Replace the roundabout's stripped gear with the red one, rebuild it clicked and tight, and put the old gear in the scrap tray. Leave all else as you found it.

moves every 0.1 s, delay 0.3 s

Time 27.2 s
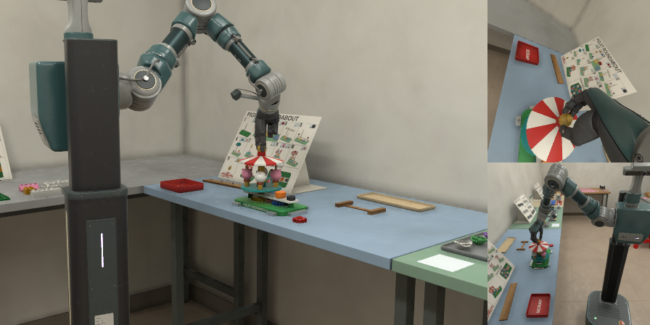C509 R518564718500600500497500600021t515528624i524565626m506564626r490543556l478541551e467460716

R499499499500557500500t500496500i500507499m500506499r500499502l501498503e460494513
R498499500500559500500i500505499r500498506l500498505
R498499500501559500500i500501500m501502500r500499504e453499514
R499500500501558500500i500499500r500497504l500500502
R500500499500557501500r500498503l501500502
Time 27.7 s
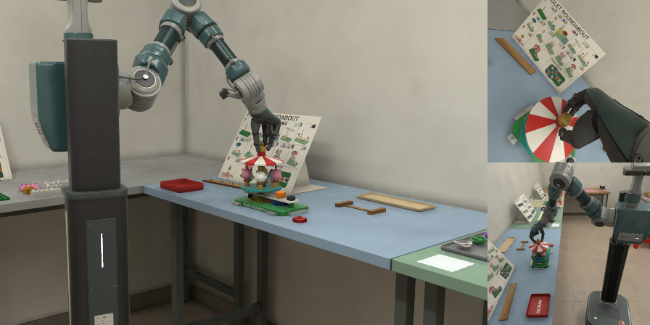C509 R518564718500600500571500570033t515523624i524572625m506570625r490541559l479539554e451457721

R501499499500556500500i500499500r500499503
R501498500500557500500
R500498500500558500500r500501501l500500502e518495491
R499499500500558501500r500501501
R498500501500558501500r500501501
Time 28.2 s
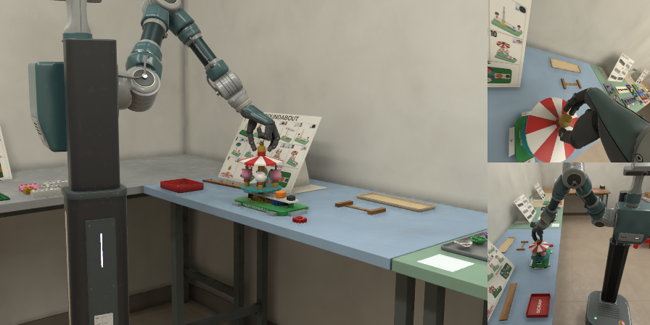C509 R518564718501600501597500474033t515523624i524571625m507571625r490539564l479539558e441452719

R499500501500559501500r500500501
R500500500501559501500
R500500499501558501500e536523508
R500500499501558501500
R501499499501558501500
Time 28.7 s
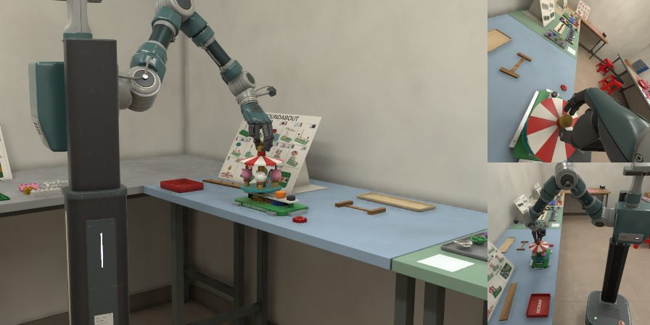C509 R518564719501600500524500403033t515523624i524571625m507571625r490540566l478539559e452458722

R501499499501558501500e538520496
R500499499501558501500
R500500498501559501500
R500500498501559501500
R500499498502558501500e522503486
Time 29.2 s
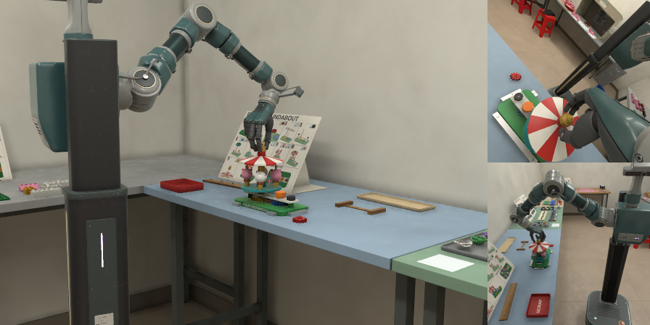C509 R518564719501600500428500431033t515523624i524571625m507571625r490540566l478539559e469468722

R500499498502558500500
R500499498501558500500
R500500498501558501500
R500499499501558501500
R500499499501558500500e492487495
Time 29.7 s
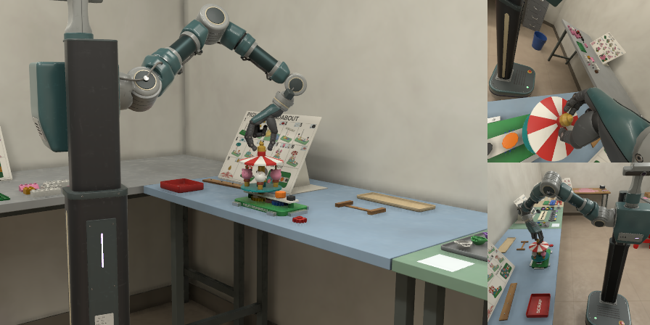C509 R518564719501600500405501530033t515523624i524571625m507571625r490540566l478539559e476468717

R499499499501558500500
R498499498501558500500
R499500498500555500500
R499500499500536500500
R499500500500514499500
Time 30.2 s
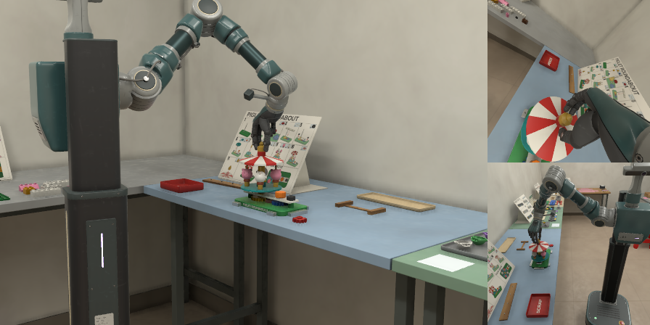C509 R518564718500600501481499598033t515523624i524571625m507571625r490540566l478539559e470461716

R500500499
hold
Rt500502500i500498500m500498500
Rt500505500i500496500m500496500
Ri500496500m500496500
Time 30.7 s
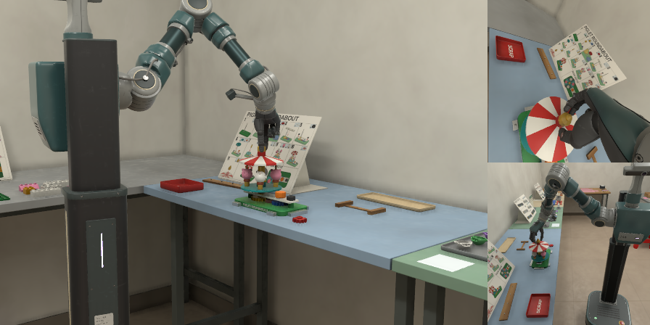C509 R518564718500600500513500599033t515523624i524571625m507571625r490540566l478539559e465459717

Rt500504500i500496500m500496500
Rt500504500i500501500m500496500
Rt500504500i500501500m500496500
Rt500501500m500495500
Rt501503499i500497499m500498499
Rt501507498i499495499m500497498r500500498l500500498
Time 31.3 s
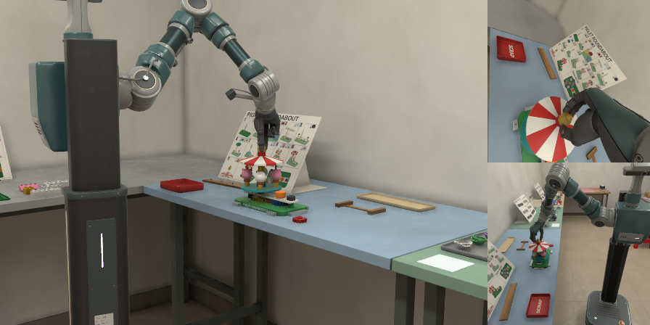C509 R518564718501600500513500599022t515529625i524568625m507564626r490540566l478539559e464459717

Rt501509498i499495499m499497498r500500497l501500497
R499499499500498500500t501510497i499495499m499495498r500500497
R499499499500480500500t501510497r500500497l501501497
R499500500500459500500t501510497i500494499r500500497
R499500500500446500500r500500497l500500498
R499500499500442500500t501511497m500495498r500500497l500500498
R499500499499441500500t501513496i499493498m500494498l500500498e520515498
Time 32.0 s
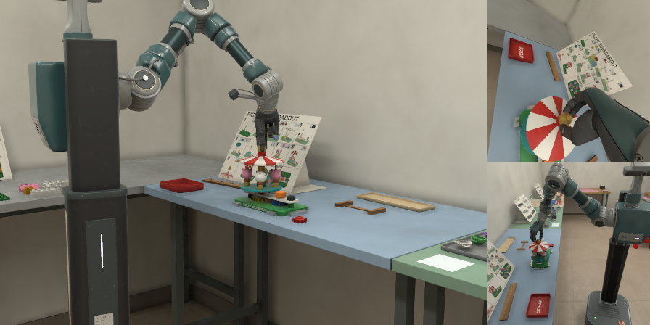C509 R518564719501600500483500599019t515531624i523566625m506564625r490540561l479540555e469461716

R499500499499441499500t501514496i499492498m500493498r500501498l500501498
R499500498499441499500t501515496
R499500498499441500500l500501499
R499500498499441500500t501515495r499501499l500501499
R499500498499441500500e492504510
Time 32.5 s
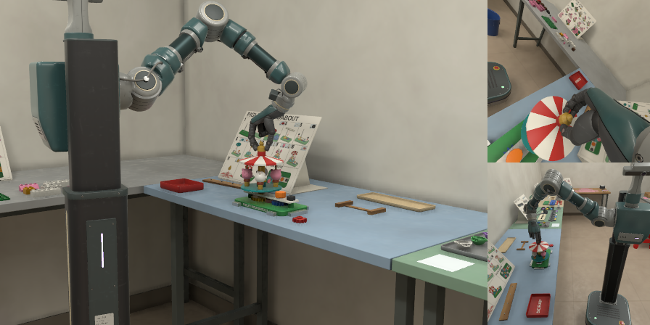C509 R518564719501600501405501532018t515531624i524566625m505563625r491540558l479541552e476468717

R499500498499441499500
R500500498499441499500r500502499
R500499498499441499500e475492509
R500500498499441499500
R500500498500441499500
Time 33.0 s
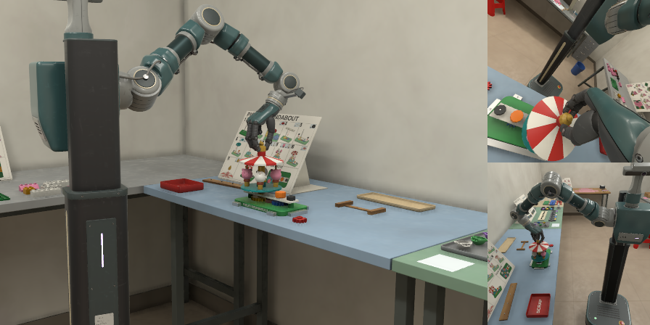C509 R517564719500600500428501431018t515531624i524565625m505563625r490542556l478542551e469468722

R501499498499441499500e469482498
R501499498499441499500
R501499498500441499500
R501499498500441499500
R501499498500441498500
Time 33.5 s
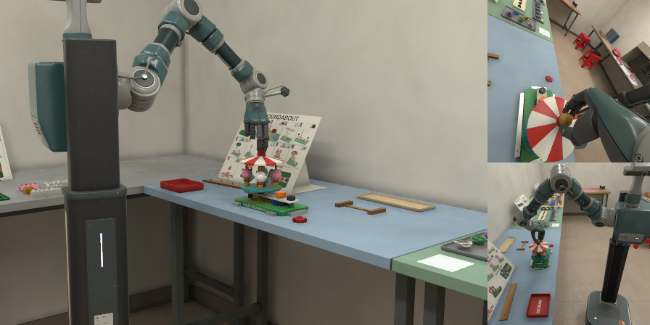C509 R517564719500600500528500404018t514530624i524564625m505563625r490543556l478542551e452458722

R501499499500441498500
R501499499500441499500
R501499499500442499500
R500500499500443499500
R500499499500443499500e520517514
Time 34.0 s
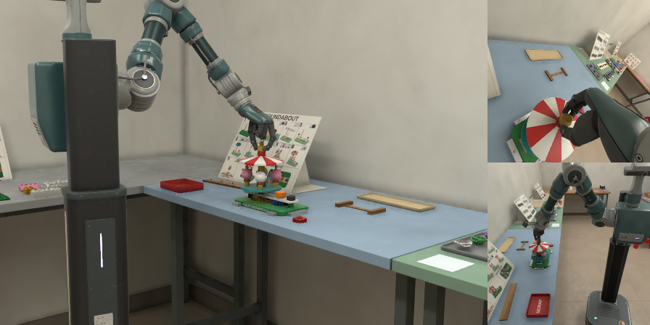C509 R517564719500600500598500480018t514529624i524564625m505562625r490543556l478542551e440452718

R501499499501442499500
R502499498501441499500e551504489
R501499498501441499500
R501499499501441500500
R501499499500443500500e543511487
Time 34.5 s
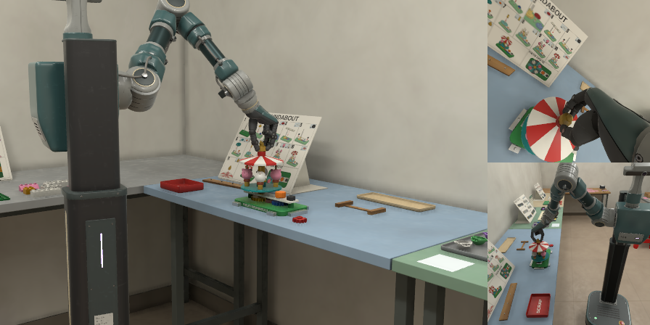C509 R517564718500600499565500576018t515530624i524565625m505562625r490543556l478542551e451458722

R500499498500461500500
R500499498501483500500
Rt499513497
Rt499511497i498493498m501495498
Rt499508498i498495499m501496498
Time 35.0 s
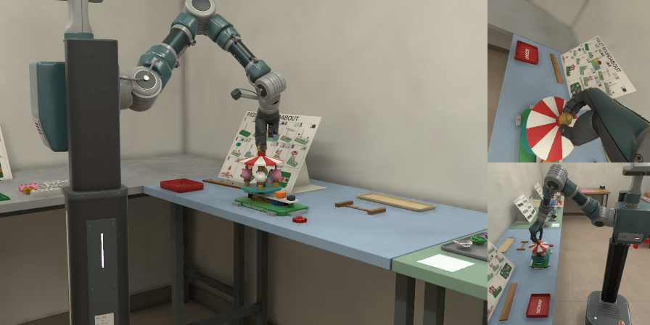C509 R518564718500600500491500600018t516531624i524565625m505563625r490543556l478542551e468461717

R499500499500501500500t500503499i500498499m500498499
R499500500500502500500t501500500i501500500m499500500
R499499500500506500500t500499500i501501500m499501500
R499499499500511500500t500499500i500502500m500502500
R499500500500527500500t500498500i500502500m500502500
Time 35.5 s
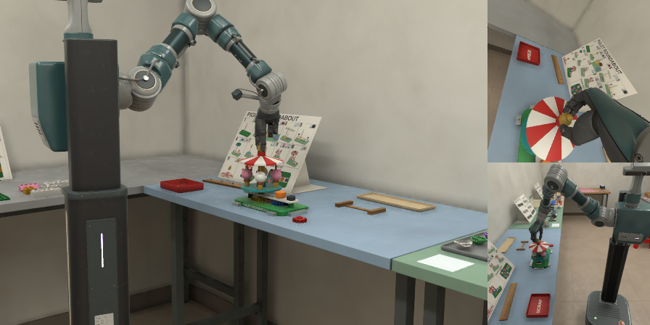C509 R518564718500600500492500600020t515530624i524566625m505564625r490543556l478542551e468461717

R499500500500545500500t500496500i500504500m500505500
R498499500500555500500t500495500i499503500m500505500r500499502l501498503e462493512
R498499500500558500500t500496500m501504500r500498506l501498506
R498499499501559500500r500499504e453499514
R499500499501559500500l500500502
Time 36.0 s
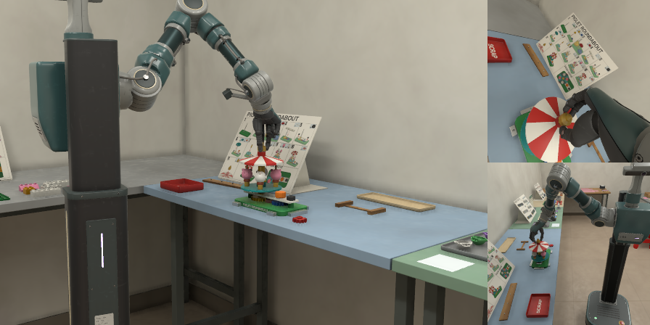C509 R518564719500600500549500587030t515525624i524571625m505569625r490543557l478541552e456458720

R499500499500558501500r500498503l500500502
R500499499500557500500r500498504
R501498499500557499500l500499502
R501498499500558500500r500500502l500500502e521491485
R500499500500559501500
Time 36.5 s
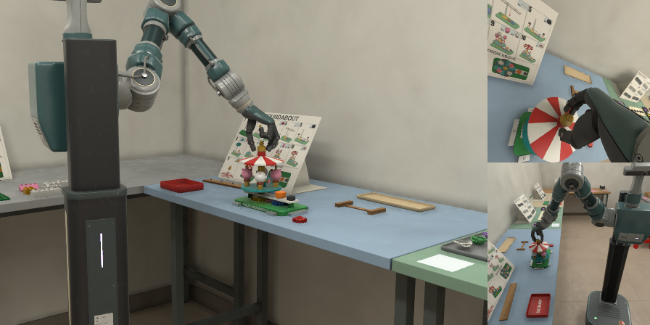C509 R517564719500600501600500500033t515523624i524571625m506571625r490540563l479539558e438454721

R498500501500559502500r500501501
R499500500500559501500
R499500499501559501500
R500500499501559501500e536522508
R500500499501558501500
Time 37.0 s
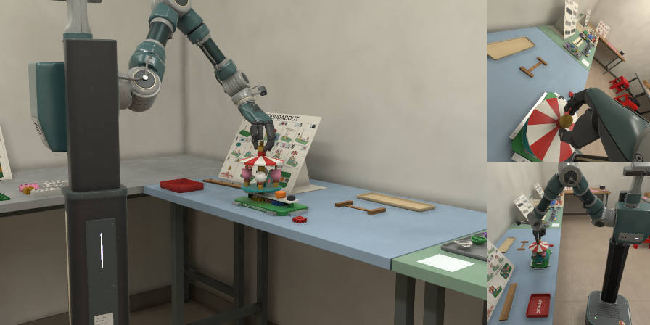C509 R518564719501600500548500412033t515523624i524571625m506571625r490540566l478539560e449455720

R501500499501558502500
R500499498501559501500e538520497
R500499498501559501500
R500499498501559501500
R500500498501559501500
